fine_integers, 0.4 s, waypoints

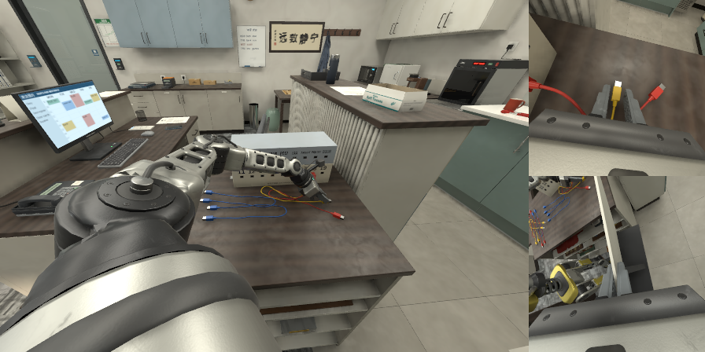R 452 -323 330, 4 58 -82, 77 -54 -35, 4. L 589 368 27, 61 -37 -70, -52 -85 0, 25. Base. Head 55 35. Camera 91 72 502, 47 67 -57, 82 -57 0
45165,-32340,32967,-23359,-10749,-3939,391,58935,36839,2686,26156,-7425,10965,2496,0,0,0,9610,6117

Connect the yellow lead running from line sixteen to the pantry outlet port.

45007,-32244,33221,-23308,-10758,-4031,0,58935,36839,1486,26179,-7401,10978,0,-1,-5,2,9604,6117
